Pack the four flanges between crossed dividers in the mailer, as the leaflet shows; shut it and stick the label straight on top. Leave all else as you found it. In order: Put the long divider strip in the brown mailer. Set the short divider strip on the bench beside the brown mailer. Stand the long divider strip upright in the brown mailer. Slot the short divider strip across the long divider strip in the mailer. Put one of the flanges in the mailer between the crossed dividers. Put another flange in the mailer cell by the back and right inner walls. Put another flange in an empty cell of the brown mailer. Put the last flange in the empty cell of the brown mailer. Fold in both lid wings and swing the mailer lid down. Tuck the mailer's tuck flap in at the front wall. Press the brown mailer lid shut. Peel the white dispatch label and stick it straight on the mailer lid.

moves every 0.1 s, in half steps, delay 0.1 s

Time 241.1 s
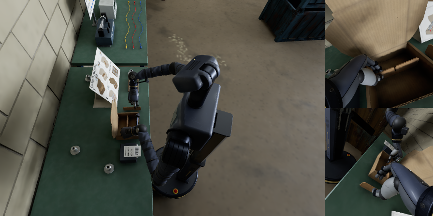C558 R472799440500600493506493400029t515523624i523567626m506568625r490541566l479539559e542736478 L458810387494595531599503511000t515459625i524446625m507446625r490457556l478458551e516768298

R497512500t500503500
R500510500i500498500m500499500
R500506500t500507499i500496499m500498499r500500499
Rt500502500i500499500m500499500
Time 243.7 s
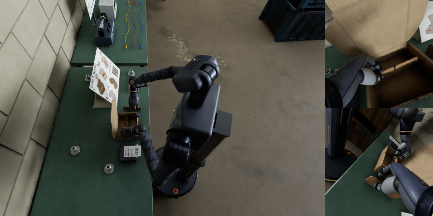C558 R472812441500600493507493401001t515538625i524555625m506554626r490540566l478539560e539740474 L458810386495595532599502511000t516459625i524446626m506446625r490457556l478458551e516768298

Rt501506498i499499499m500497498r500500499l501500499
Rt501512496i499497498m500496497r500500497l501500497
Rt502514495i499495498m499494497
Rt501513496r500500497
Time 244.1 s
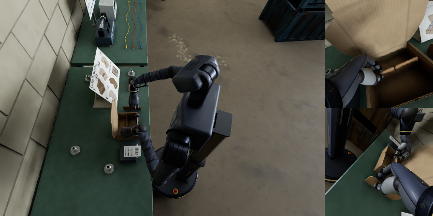C558 R472812441500600493507493400000t515540624i523554625m507553625r490540564l479539558e539740474 L458810386495595532599502511000t516459625i524446626m506446625r490457556l478458551e516768298

Rt501512496r500500497l500500498
Rl500500498
Rr500500497l500500498
Rr500500497l501501498
hold
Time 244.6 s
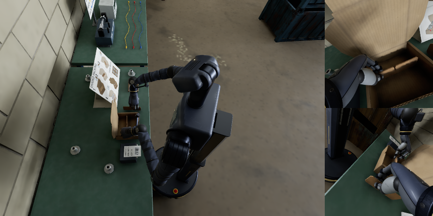C558 R472812441500600493507493401000t515540624i524554625m506553625r491540560l479540555e539740474 L458810386495595532599502511000t516459625i524446626m506446625r490457556l478458551e516768298

R500494500r500501497l500501498
R500486500
R500468500l500500498
R498448501
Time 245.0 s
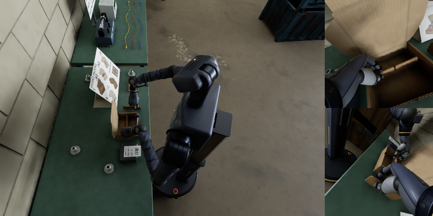C558 R472810440500600493507493400000t515540624i524554625m506553625r491540557l479541553e540740474 L458810386495595532599502511000t516459625i524446626m506446625r490457556l478458551e516768298

R499430498r499501499l500501498
R499418493
R495430471499498498500
R487458441499494498500r500502499
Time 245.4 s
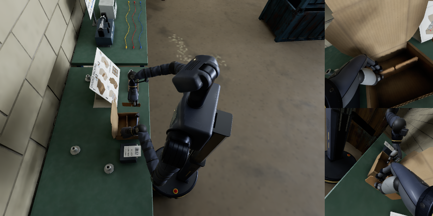C558 R471793438500600493507493401000t515540624i524554625m506553625r490541556l478542551e541734479 L458810387495595531599502511000t516459625i524446626m506446625r490457556l478458551e516768298

R484484418499492498500
R482494410497494500500
R486498414497496500500
R492502425497496500500
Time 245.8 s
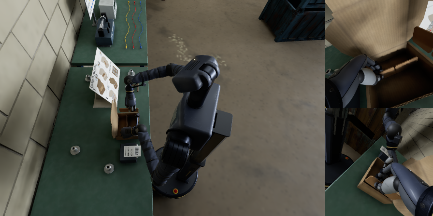C558 R468791422501600492512492401000t515540624i524554625m506553625r490543556l478542551e536736475 L458810386495595532599502511000t516459625i524446626m506446625r490457556l478458551e516768298

R496504437
R500506442
R499506447
R497508451
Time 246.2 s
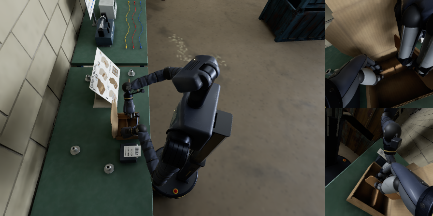C558 R468792407501600491513491401000t515540624i524554625m506553625r490543556l478542551e530740469 L458810386495595531599502511000t516459625i524446626m506446625r490457556l478458551e516768298

R493506462
R493506475
R495504487
Rt500511496i498494497m500494497
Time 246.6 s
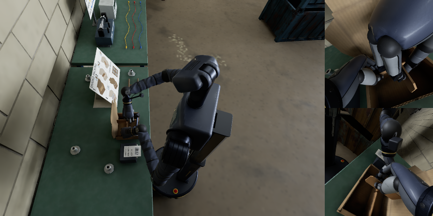C558 R467793401501600491513491401000t515540624i524554625m506553625r490543556l478542551e528742466 L458810386495595532599502511000t516459625i524446626m506446625r490457556l478458551e516768298

hold
hold
R498506501
R498512501
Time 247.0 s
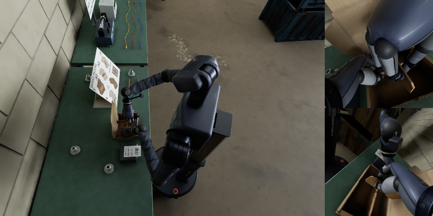C558 R466794401501600491513491401000t515540624i523554625m506553625r490543556l478542551e528742466 L458810386495595532599502511000t516459625i524446626m506446625r490457556l478458551e516768298

R500516500 Lt500487495
R500518500503498500500
R498516501
R498512501500500500500
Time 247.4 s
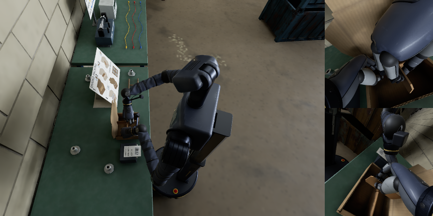C558 R466797401501600492514492401000t515540624i523554625m506553625r490543556l478542551e528743465 L458810386495595532599502511000t515459624i524446625m506446625r490457556l478458551e516768298

R500514500
R500514500
R500518500
R500522500
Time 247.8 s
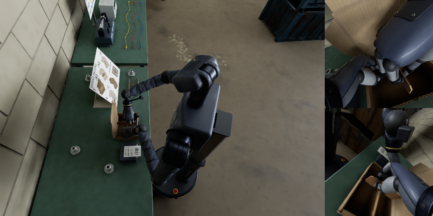C558 R466800401501600491513491401000t515540624i523554625m506553625r490543556l478542551e528744464 L458810386495595531599502511000t515459624i524446625m506446625r490457556l478458551e516768298

R500522500
R500520500
R500518500
R500518500
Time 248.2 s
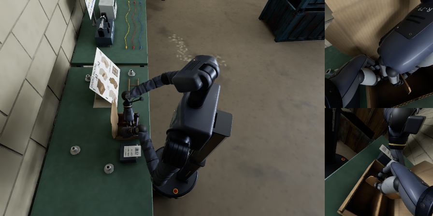C558 R466804401501600491513491401000t515540624i523554625m506553625r490543556l478542551e528745463 L458810386495595531599502511000t515459624i524446625m506446625r490457556l478458551e516768298

R500518500
R500520500
R500520500
R500516500
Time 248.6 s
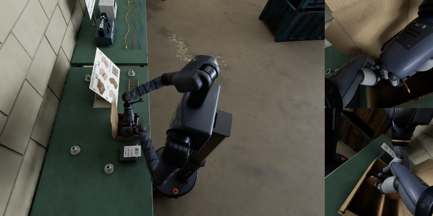C558 R466809401501600491513491401000t515540624i523554625m506553625r490543556l478542551e528746461 L458810386495595531599502511000t515459624i524446625m506446625r490457556l478458551e516768298

R498510501
Ri500495499
hold
hold
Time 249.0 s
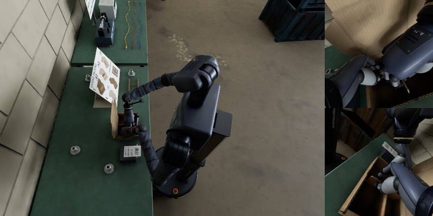C558 R466810401501600491513491401000t515540624i523554625m506553625r490543556l478542551e528746460 L458810386495595531599502511000t515459624i524446625m506446625r490457556l478458551e516768298

Lt501493498i499503499m500503498
Lt501500500i500501500m500501500
Lt500502500i500498500m500498500
Lt500503500i500497500m500497500
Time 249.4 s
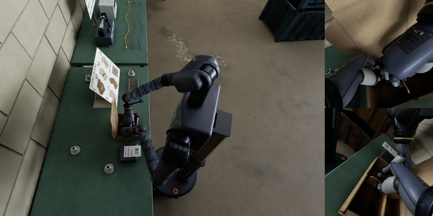C558 R466810401501600491513491401000t515540624i524554625m506553625r490543556l478542551e528746460 L458810386495595532599502511001t515461625i524445626m507445625r490457556l478458551e516768298

Lt500503500i500496500m500496500
Lt500507500i500493500m500493500r500501502l500501501
Li500495500m500495500r500501504l501503503
Lr500502505l501502505
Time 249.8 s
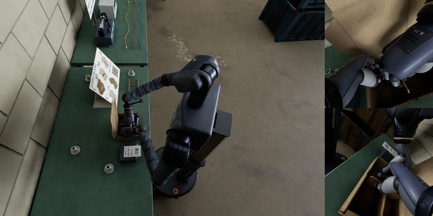C558 R466810401501600491513491401000t515540624i524554625m506553625r490543556l478542551e528746460 L458810387495595532599502511013t515467625i524439626m507439625r490458557l478460552e516768298

Lr500502510
Lr500501510l500500503
L499500498r499500509l500499503
L498496497r499499507l500500503
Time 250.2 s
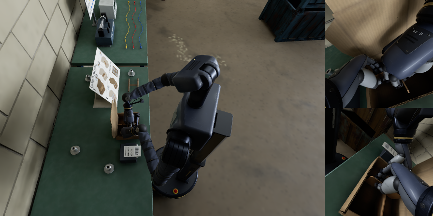C558 R466810401501600491513491401000t515540624i524554625m506553625r490543556l478542551e528746460 L458809387495595531599502511016t515468625i524438626m507438625r490461566l479461556e516768298

R499502498 L498478491l500500502
L500452480r500500501l500500501
R502504499 L504436463496502501500r500500499l500500501e491494469
R502506499 L511432446490506503500r501500498e487490457
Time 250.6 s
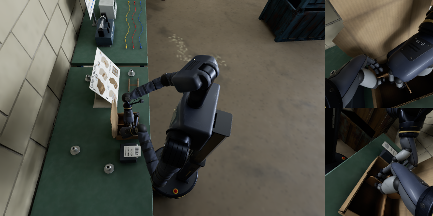C558 R466810401501600491513491401000t515540624i524554625m506553625r490543556l478542551e528746460 L458803384495595531599502511016t515469625i524438626m507438625r490460571l478460559e516767297

L513436432482510504500r500500498e485486448
R500502500 L513444419477512503500r500500498e483482442
Rt501511496i498494497 L506450414472516504500r500500498e476476440
L495454412470518503500r500500498e469470438
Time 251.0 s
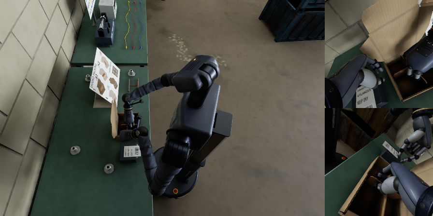C558 R466811401501600491513491401000t515540624i524554625m506553625r490543556l478542551e528747460 L461790368494598519600505503016t515469625i524438626m507438625r490460569l478461559e513765286

L473460417471518502500r500500498e460466440
L452466426476518501500e453460443
L432472439480518500500
L415478453486518501500
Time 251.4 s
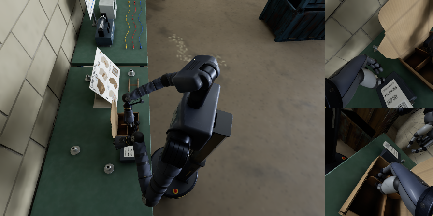C558 R466811401501600491513491401000t515540624i523554625m506553625r490543556l478542551e528747460 L452781349493600499599506486016t515469625i524438626m507438625r490460567l478461559e502755271

L404484468492516499500
L400488482496514498500
L401488494499514498500
L401488504502514499500
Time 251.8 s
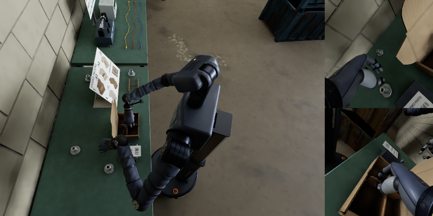C558 R466811401501600491513491401000t515540624i523554625m506553625r490543556l478542551e528747460 L431778344494600495597504475016t515469625i524438626m507438625r490460567l478461559e491749268

L403486515506512501500
L403482525508512501500e447482529
L408478534508512501500
L416476545510514503500
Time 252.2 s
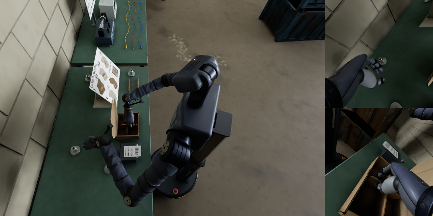C558 R466811401501600492513491401000t515540624i523554625m506553625r490543556l478542551e528747460 L412775348495600499594505467016t515469625i524438626m507438625r490460567l478461559e483746273

L425484554505514506500
L432498553497512512500
L435522543489510519500
L434550526482508522500
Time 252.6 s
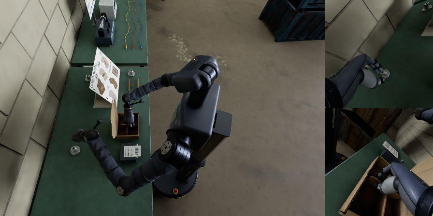C558 R466811401501600492513491401000t515540624i523554625m506553625r490543556l478542551e528747460 L394774359487599499590511457016t515469625i524438626m507438625r490460567l478461559e472743286

L435570511476506521500
L436578499475504520500
L435580492476502519500
L437580488476502519500
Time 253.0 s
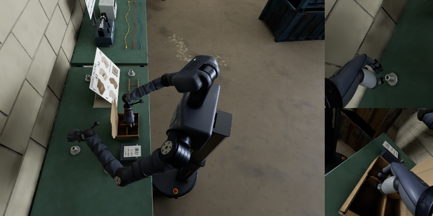C558 R466811401501600492513491401000t515540624i523554625m506553625r490543556l478542551e528747460 L381787359476596485587515453016t515469625i524438626m507438625r490460567l478461559e469743294

L449568490478502514500
L465550494485502510500
L480530498491500507500
hold
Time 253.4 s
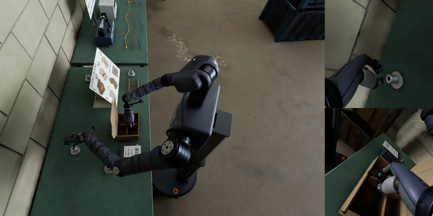C558 R466811401501600491513491401000t515540624i523554625m506553625r490543556l478542551e528747460 L370800356467590472585515450016t515469625i524438626m507438625r490460567l478461559e467742307

hold
hold
Ri499495498
Rt500506498i500498499m500497498 Lt500507500i500492500m500492500
Rt500499500i500499500m500499500 Lt500516500i500484500m500484500
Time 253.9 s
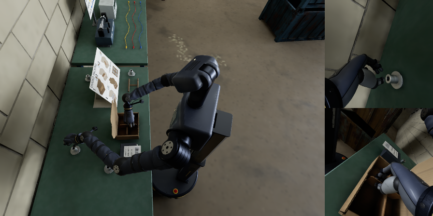C558 R466811401501600491513491401000t515540624i523554625m506553625r490543556l478542551e528747460 L370800356467590472585516450016t515469625i524438626m507438625r490460567l478461559e467742307

Rt500498500i500501500m500502500 L500500500t500516500i500484500m500484500
Rt500497500i500503500m500503500
Rt500497500i500504500m500504500
Rt500493500i500508500m500509500r500499502l500499501
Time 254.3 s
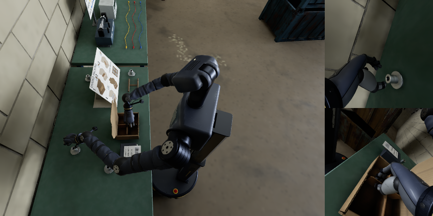C558 R466811401501600491513491401004t515537624i523556625m506555625r490543556l478542551e528747460 L370800356467590472585516450048t515485625i524421626m507421625r490460567l478461559e467742307

Rt500485500i500516500m500516500r500497503l500498505
Ri500513500r500498506l500499504
Rr500499504l501498504
Rr500500503l501499504
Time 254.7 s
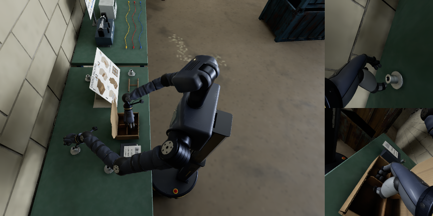C558 R466811401501600491513491401029t514525624i523569625m506569625r490540559l478540554e528747460 L370800356467590472585516450050t515485625i524421626m507421625r490460567l478461559e467742307

Rm500501500r500500502l501499504
Rr500500502
R500494500r500500502 L498506494
R500486500r500500502l500500501 L493516485
